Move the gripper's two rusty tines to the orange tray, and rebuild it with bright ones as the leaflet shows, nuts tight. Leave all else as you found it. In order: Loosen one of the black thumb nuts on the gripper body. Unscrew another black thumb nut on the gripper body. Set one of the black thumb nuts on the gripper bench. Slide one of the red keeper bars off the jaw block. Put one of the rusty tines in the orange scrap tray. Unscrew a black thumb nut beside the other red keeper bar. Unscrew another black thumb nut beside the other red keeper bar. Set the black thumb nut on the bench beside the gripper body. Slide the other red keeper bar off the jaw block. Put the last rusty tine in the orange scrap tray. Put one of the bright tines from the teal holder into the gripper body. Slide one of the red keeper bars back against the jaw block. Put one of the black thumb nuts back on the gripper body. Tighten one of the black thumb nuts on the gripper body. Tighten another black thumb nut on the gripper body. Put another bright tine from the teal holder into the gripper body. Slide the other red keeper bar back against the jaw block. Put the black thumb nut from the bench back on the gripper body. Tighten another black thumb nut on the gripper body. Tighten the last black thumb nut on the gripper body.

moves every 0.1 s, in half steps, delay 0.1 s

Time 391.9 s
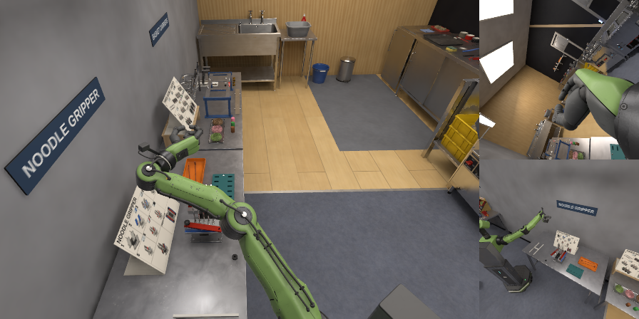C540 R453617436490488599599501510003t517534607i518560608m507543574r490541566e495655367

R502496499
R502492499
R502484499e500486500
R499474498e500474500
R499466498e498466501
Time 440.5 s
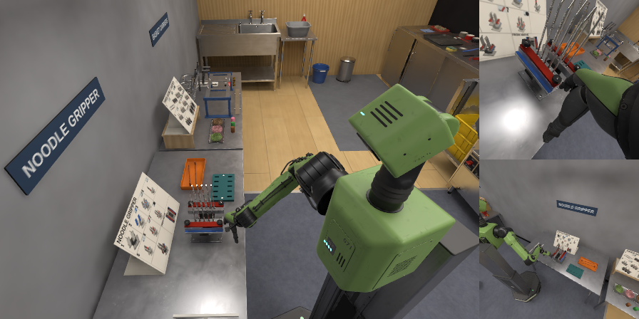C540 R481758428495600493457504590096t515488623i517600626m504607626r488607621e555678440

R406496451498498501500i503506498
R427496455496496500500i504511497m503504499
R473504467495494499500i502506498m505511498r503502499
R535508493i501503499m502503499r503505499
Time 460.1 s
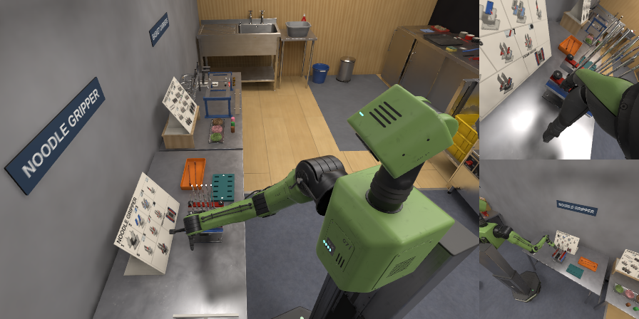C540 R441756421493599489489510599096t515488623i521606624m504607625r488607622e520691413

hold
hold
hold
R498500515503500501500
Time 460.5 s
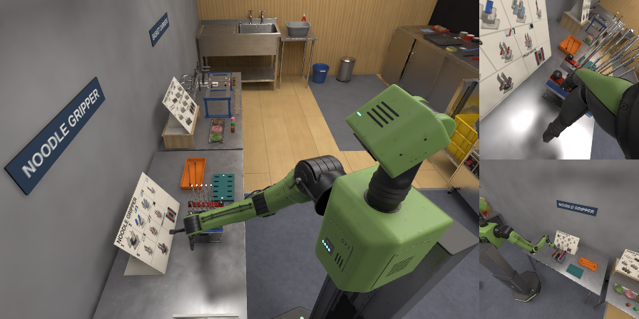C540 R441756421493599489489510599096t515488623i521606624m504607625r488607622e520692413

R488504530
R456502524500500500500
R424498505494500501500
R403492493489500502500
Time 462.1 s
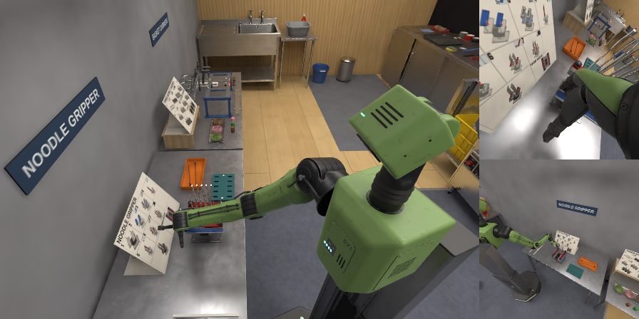C540 R425755422493599485490514598096t515488623i520606624m503604626r485602623e503686406

R506504478498496501500i501501500m501504500r503506498
R567508484505498501500m500501500r500501499
R586500496508498502500i500499500m500499500
R545498506
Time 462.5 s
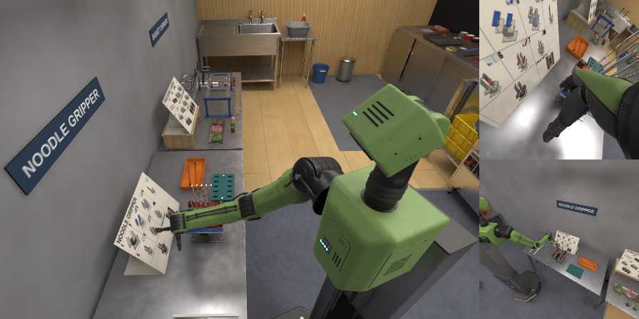C540 R433756420493599486489513599096t515488623i521606624m504607625r487607621e512690409

R483500510500500500500
R444502515
R441504514496500498500
R451500515496500500500
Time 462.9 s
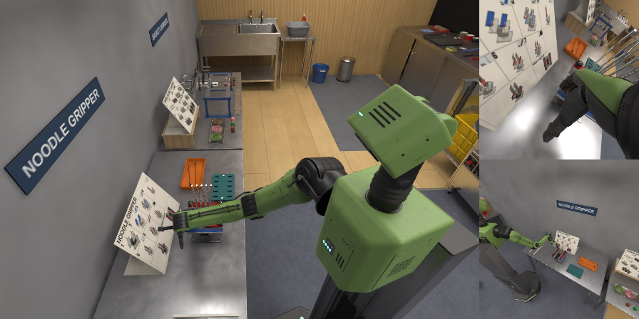C540 R427756422493599486489514598096t515488623i521606624m504604626r486602622e506687407

R461498509496500500500m501503500
R487498489496498500500m500501500r502508498
R516500467r501508498
R542502480503498501500r500503500
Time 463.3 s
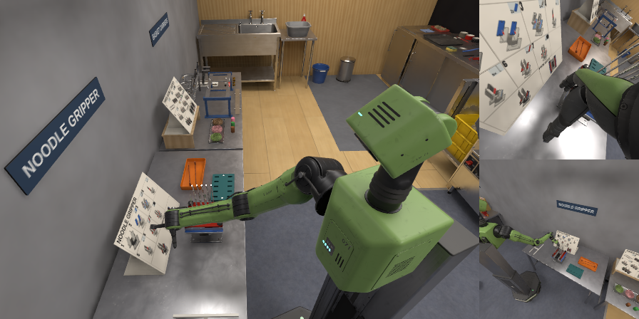C540 R423756421493598483489516598096t515487623i521606624m504607625r488608621e503686405

R548502506507500500500r500499500
R516502523
R476502519500500500500
R453502514497500499500
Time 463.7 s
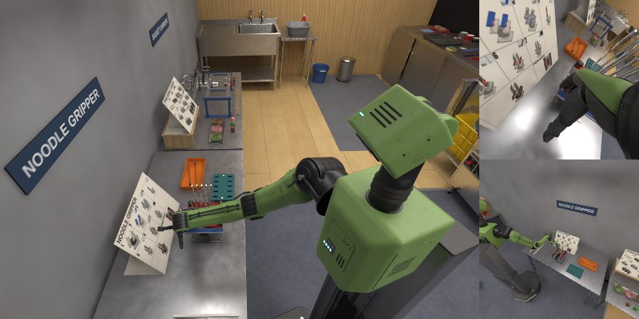C540 R427756423493599485489514598096t515488623i521606624m504604626r486601623e506687407

R452502510496500500500
R480500486496498500500r501508498
R516500467r501508498
R543500479503498501500r500502500
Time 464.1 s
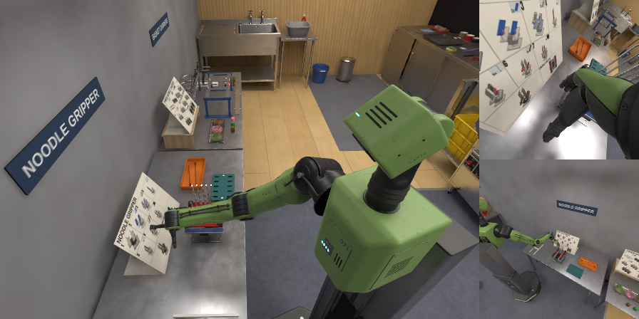C540 R424756420493598483488516598096t515488623i521606624m504607625r488608621e503686405

R549500508507500500500r500499501
R515502521
R474502518500500500500
R451502515496500500500
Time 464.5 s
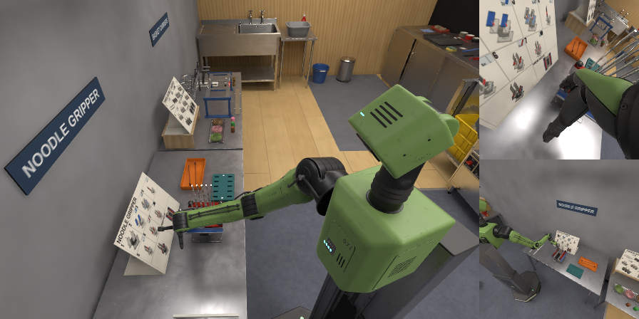C540 R428756423493599486489513598096t515488623i521606624m504603626r487603623e506687407

R454502509496500500500m500504499
R483500487m500501500r501508497
R516500467r501508497
R543500479503500501500r500502499
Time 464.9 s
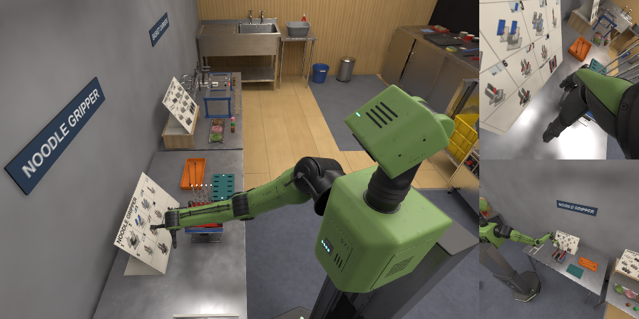C540 R425756420493598483489516598096t515487623i521606624m504607625r488608621e503686405

R549500508507500500500
R515502521r499499501
R472502519500500500500
R451502515496500500500
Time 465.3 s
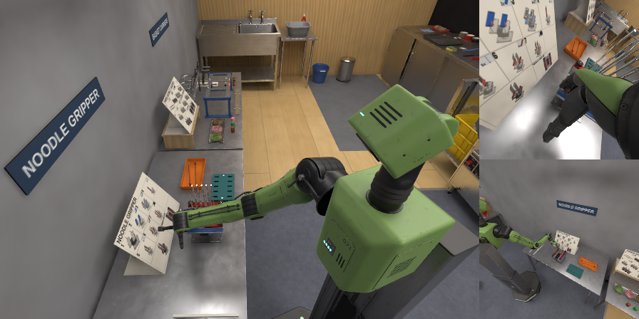C540 R428756423493599486489513598096t515488623i521606624m504603626r486604623e506687407

R457502509r502503499
R508502490500498500500r503508497
R565502473504498500500r502509497
R592504475r500506498
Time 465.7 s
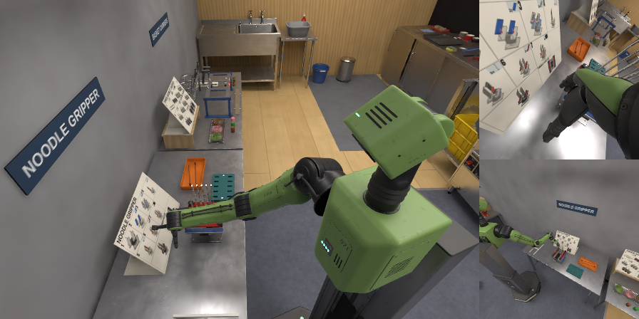C540 R431756420493599486488513598096t515487623i521606624m504607626r489608621e508688408

R582500489505500501500r499502500
R553502499r499499501
R525504499502500499500r499498501
R506504499
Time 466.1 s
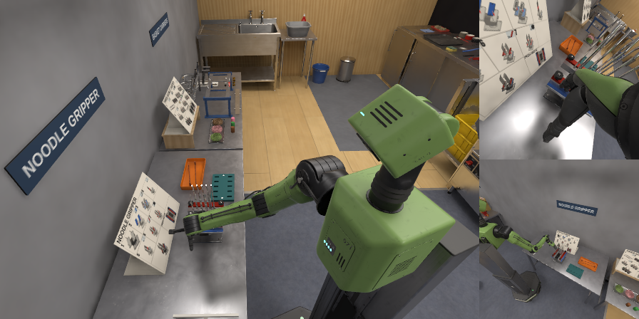C540 R441756420492599489489510599096t515488623i521606624m504607626r488608621e520692413

Rr500499500
R503500498500500500500
hold
R497500499
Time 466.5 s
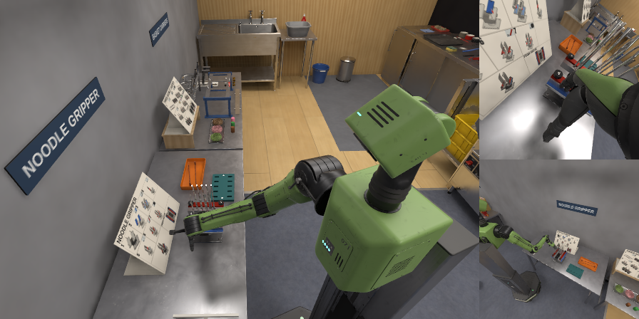C540 R441757420492599489489510599096t515488623i521606624m504607626r488607622e520692413

R462500506497500499500
R425498514
R417496517496500500500
R435498515496500500500
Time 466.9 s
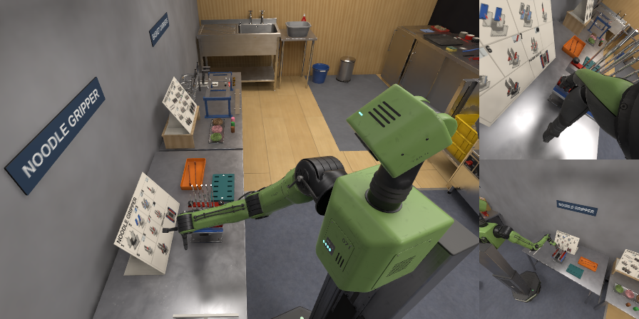C540 R430756422493599486489513599096t515488623i521606624m503603626r488607622e509689408

R449498516496500500500
R457498514496498500500m501504499
R480498491r503508498
R514502469498498501500m501500500r501508498
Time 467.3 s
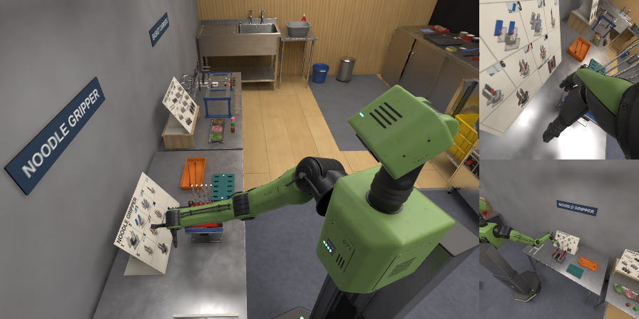C540 R422756423493598483489516598096t515488623i521606624m504607625r488605622e500684405

R541502476503500501500m500499500r500503499
R551500504507500500500r500499500
R522500522
R477502520500500500500
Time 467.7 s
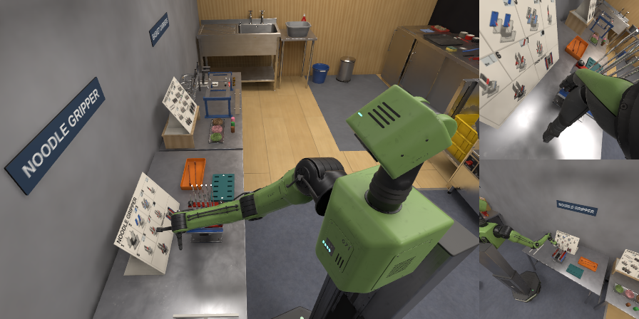C540 R429756422493599486489513599096t515488623i521606624m504602626r487606622e508688408

R451502515496500500500m500503500
R450504509496498500500m500506499r503503499
R467504487495496503500m500505499r505507499
R492506467m500501500r508511498
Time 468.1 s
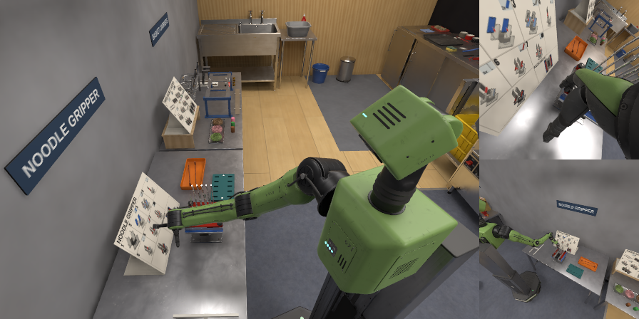C540 R423755422493598484490515598096t515487623i521606624m504608625r486605622e501685405

R532510479500496500500m500499500r505508498
R549504504505498501500r502501499
R522500517r500498500
R480500517500500500500
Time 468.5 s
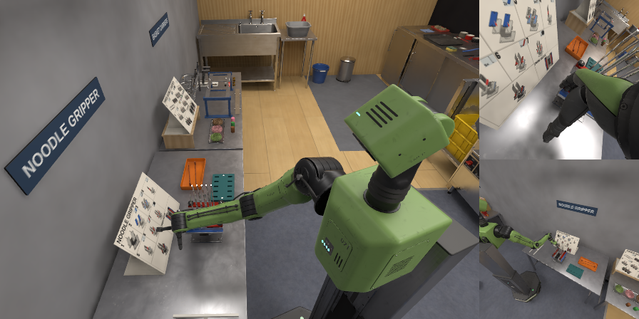C540 R430756422492599486489513599096t515488623i521606624m504604625r489608621e509688408

R451500515496500498500
R451502511m501506499
R492506491m500505499r505505499
R543508470500494504500m500503500r509509499
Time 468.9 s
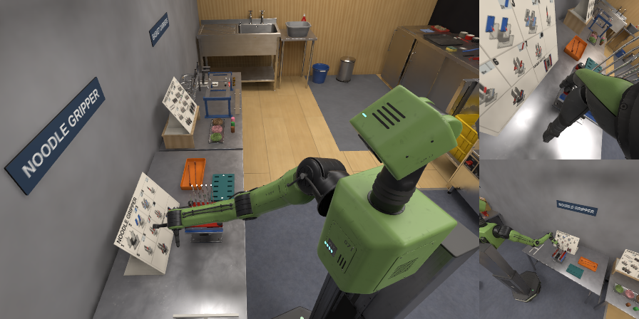C540 R427755422493599485491514599096t515488623i521606624m504607625r484604622e503686406

R573512473504494502500m500501500r507508498
R579508488505496501500m499500500r504502499
R558500496m500498500r501499500
R535502496
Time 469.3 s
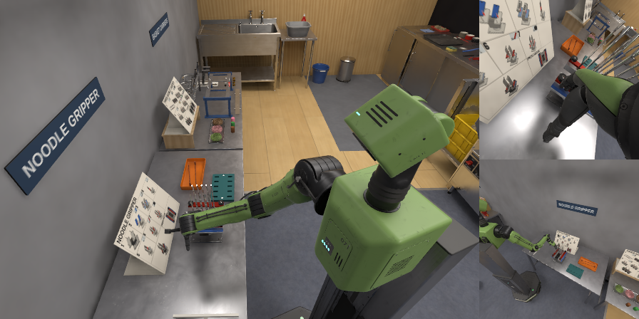C540 R440756420492599489489510599096t515488623i521606624m504607625r488608621e518691413

R511504498500500500500
R500504500
Rr500499500
hold
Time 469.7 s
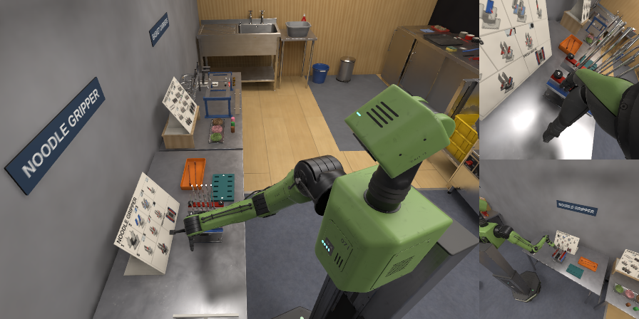C540 R441757420492599489489510599096t515488623i521606624m504606625r488607621e520692413

hold
hold
hold
R496502500
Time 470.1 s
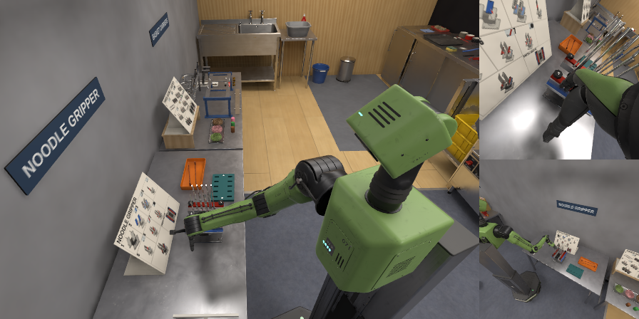C540 R441757420492599489489510599096t515488623i521606624m504606625r488607621e520692413

hold
hold
hold
R460500507497500499500
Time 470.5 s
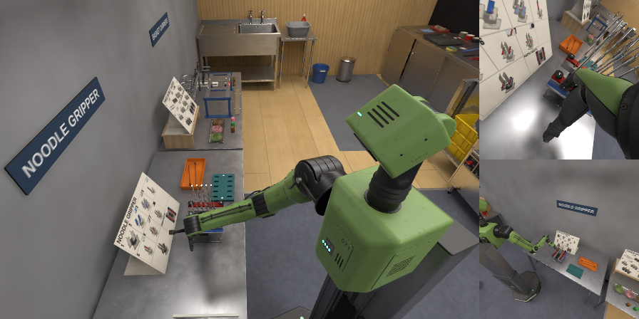C540 R440757420492599488489511599096t515488623i521606624m504606625r488607621e519692413

R423498515
R414496516496500500500
R436498514496500500500
R451498515496498500500m502505500
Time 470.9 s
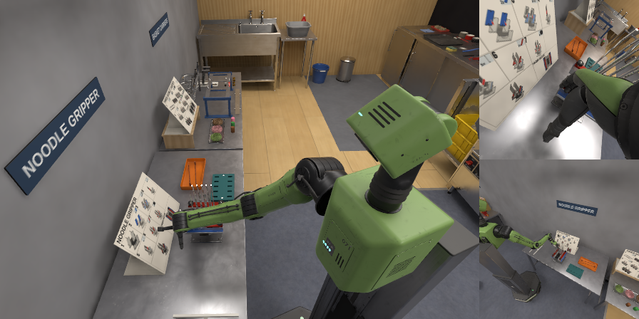C540 R425756423493599485489514598096t515488623i521606624m504605625r487601623e505687407

R459498513496498500500r501505499
R485500490m500501500r501508498
R517502466r500506498
R545502478503498501500r500502499
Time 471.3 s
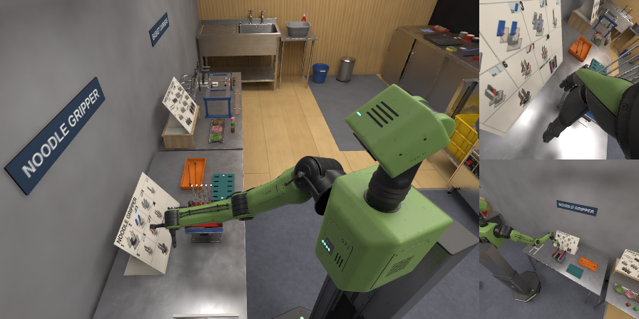C540 R423756421493598483489516598096t515487623i521606624m504607625r488608621e502686405

R548500506507500500500r500499500
R516500523
R475502520500500500500
R451502515496500500500
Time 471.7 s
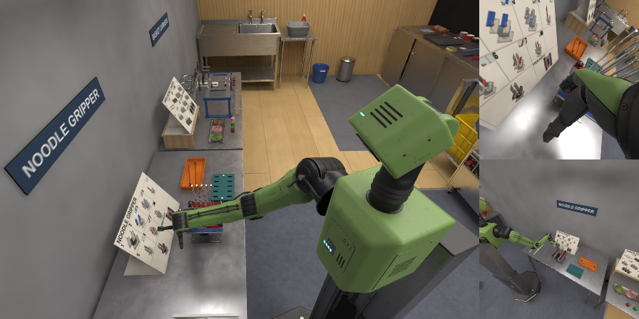C540 R428756423493599486489513598096t515488623i521606624m503600626r485604622e506687407

R452502510m501508499
R497504490499496503500m500506499r505508499
R546504472502494503500m500502499r509512498
R581510475504496500500m500499500r505509498
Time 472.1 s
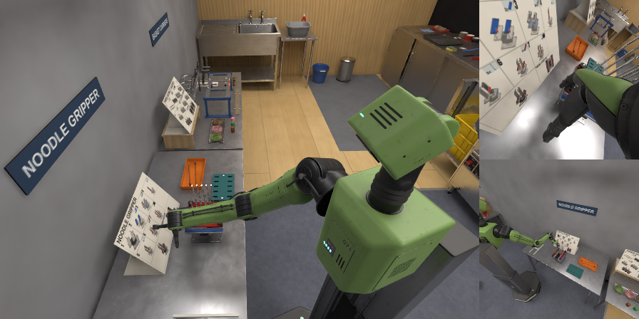C540 R430756421493599486490513599096t515488623i521606624m505608625r487608622e508688408

R582504489504498500500r503503499
R555502495504498502500r501498500
R530502499503498501500r499497500
R509504499
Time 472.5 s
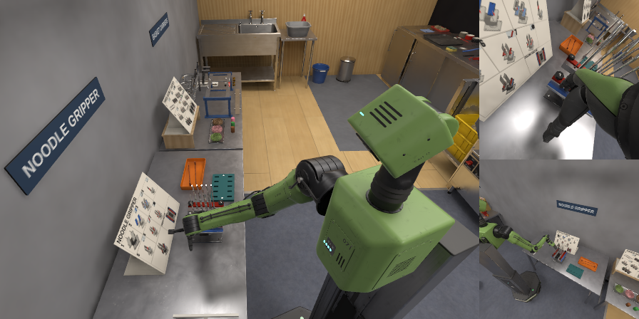C540 R441756420492599489488510599096t515488623i521606624m504607625r488607621e519692413

hold
hold
hold
hold
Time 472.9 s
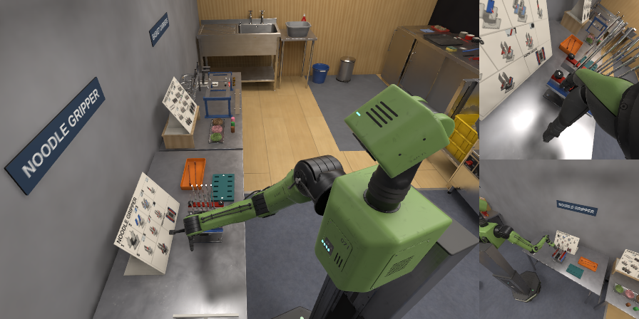C540 R441757420493599489488510599096t515488623i521606624m504607625r488607621e520692413

hold
R489494474497498502500
R483486447491494505500
R478476424488492507500
